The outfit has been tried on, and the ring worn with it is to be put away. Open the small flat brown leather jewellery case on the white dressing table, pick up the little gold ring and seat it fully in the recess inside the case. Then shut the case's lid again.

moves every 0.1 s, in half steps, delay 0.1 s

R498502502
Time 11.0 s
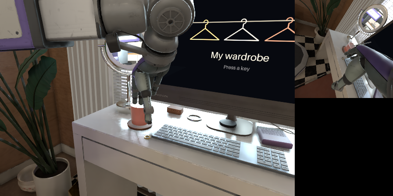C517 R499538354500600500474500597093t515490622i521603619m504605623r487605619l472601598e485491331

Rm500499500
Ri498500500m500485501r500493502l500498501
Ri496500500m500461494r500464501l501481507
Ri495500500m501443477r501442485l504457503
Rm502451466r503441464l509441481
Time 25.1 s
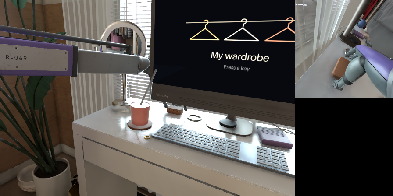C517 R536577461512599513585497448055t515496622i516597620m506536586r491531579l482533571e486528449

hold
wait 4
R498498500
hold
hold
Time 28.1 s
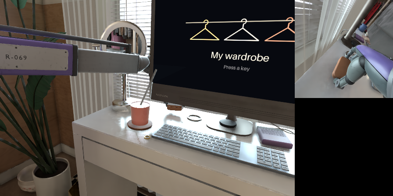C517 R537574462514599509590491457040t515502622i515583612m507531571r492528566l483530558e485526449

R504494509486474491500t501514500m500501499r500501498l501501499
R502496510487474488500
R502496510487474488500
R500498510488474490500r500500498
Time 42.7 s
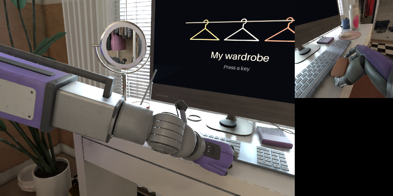C517 R549575364520573565595502470039t515505622i515588619m507532571r492528565l483531557e488534339

R503486512457500511500m500501499r500501498l501500500
R501488512459500511500
R501488514457500511500
R503488514459500511500
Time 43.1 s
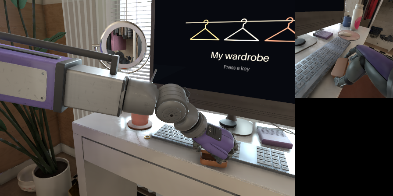C517 R549573365513589543595501469039t515505622i515588619m507533570r493529564l483531557e491526349

R503488516457500509500
R503490516457500509500
R504492518459500511500
R504494518459500511500
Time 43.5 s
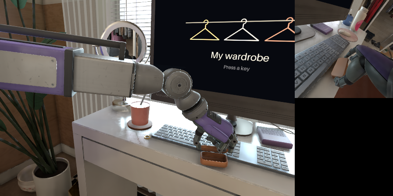C517 R550571367507598517595499469039t515505622i515588619m507533570r493529564l483531557e495521362

R502496520459500511500
R502496520459500511500
R502498518459500511500
R504498518457500511500
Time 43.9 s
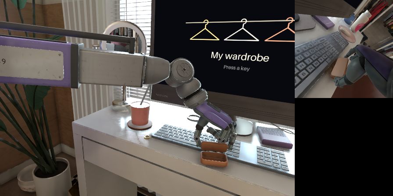C517 R550570369500600490595497470039t515505622i516588619m507533570r493529564l483531557e499519375

R504500520457500511500
R504502520460500513500
R502504520460500513500
R502504518459500511500
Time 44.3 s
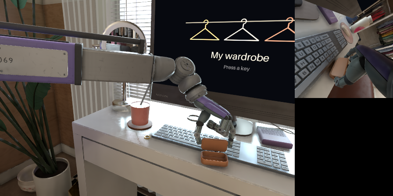C517 R551569371492593464595497470039t515505622i516588619m507533570r493529564l483531557e504522389

R502504518461500510500
R503504516465500510500
R503506514471500508500
R500504510479500505500
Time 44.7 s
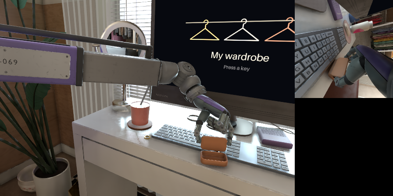C517 R552569374486580442596496471039t515505622i516588619m507533570r493529564l483531557e509527400

R499502504488500503500
hold
hold
hold
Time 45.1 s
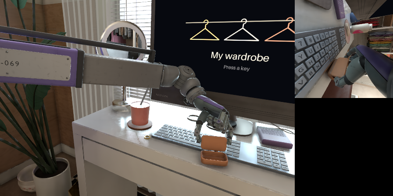C517 R552570374484575436596496472039t515505622i516588619m507533570r493529564l483531557e509528402

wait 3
R498502498
hold
hold
R498500500
hold
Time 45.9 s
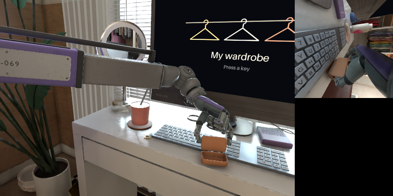C517 R552570374484576436596496472040t515505622i515588619m507533570r493529564l483531557e509528402

Rt500506500i500494500
Rt500499500i500499500r500500501
Ri500501501r500500501
Ri500501503r500500499
R498500500t500500501i500498503r500500499
Rt500499501i500501502
Rt500495500i500505499m500500501r499500500l500500501
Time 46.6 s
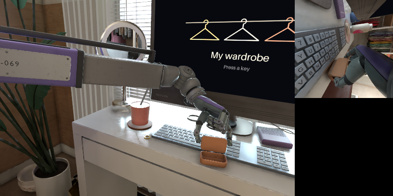C517 R552570374484576436596496472042t515503623i515589622m507533570r493529565l483531557e509528402

Rt500494500i500508499m500501508r499500503l500499505
Rt500495499m500502509r499501509l499500508
Rt500498499m500502509l500500506
Rm500502508r499501506l500502508
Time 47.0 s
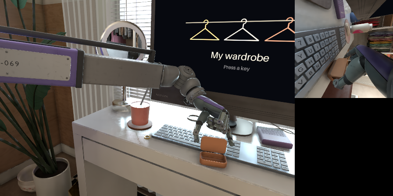C517 R552570374484576436596496472052t515498622i515596621m507534578r492529571l482530563e509528402

R498500500m500502507r500501503
R498490500r500501503l500501505
R498476500m500501503r500501502
R498466500l500501502
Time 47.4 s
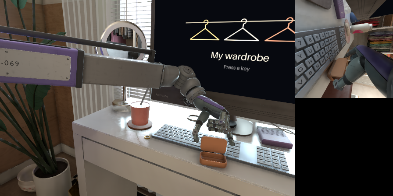C517 R552569374484576436596496472053t515498622i515597621m507536586r492531577l482532569e509527402

R498466500
R498476500
R498488500l500500501
hold
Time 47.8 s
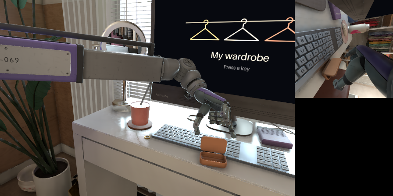C517 R552563374484576436596496472054t515498622i515597621m507536587r491531578l482532570e509522402

hold
R494496499505494497500t500502500i500498500
R488492501515488495500t500506500i500495501
R484490499521484491500t500507498i500493499
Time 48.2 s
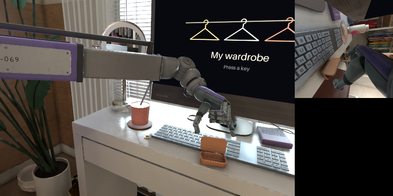C517 R551562374488578439597495475050t515500622i515594621m507536587r491531578l482532570e506521400

R482490500525482491500t500510491i500491493
R480492500526480488500t500510488i500490488
R477492499526478488500t501509488i501490486
R475492499528476488500t501509492i501490491
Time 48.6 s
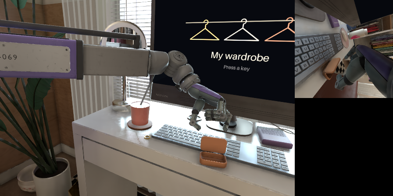C517 R548560375501588452599492487031t516513610i516581610m507536587r491531578l482532570e496517391

R475492499530476487500t501506496i501494495
R473494500532476485500t500505497
R471498500532474485500t501504498i501497500
R470500502532472487500t500502499i500496499m500500499
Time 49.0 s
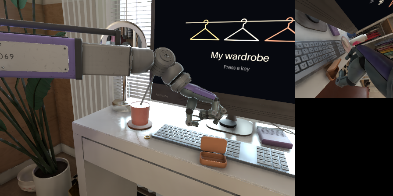C517 R544559376516595472599484501020t517521605i517575605m507536587r491531578l482532570e485515379

R470502502530472487500t500508499i501490497m500499496r500499496l501500498
R468506505530470487500t500501500i500499500m499500500r500500499l500500501
R467510509527468490500
R465516516521464493500m500501502r500500501
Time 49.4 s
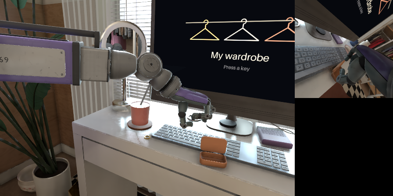C517 R538560377526596494595475516014t517524605i517571605m506536586r491531577l482532570e475517367

R462522523515462495500
R459526527507460496500i500501500
R460530533500458498500
R461532535494456501500
